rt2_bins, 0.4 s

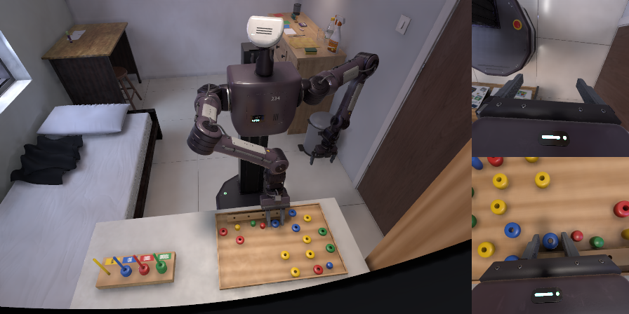R 480 -9 783, 50 0 -86, -1 -100 0, 44. L 53 380 644, 0 0 -100, 0 100 0, 110. Base. Camera 976 -221 1697, -70 8 -71, 12 99 -1

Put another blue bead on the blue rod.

0 128 127 128 128 128 128 255 128 128 128 128 128 128 0 128 128 128
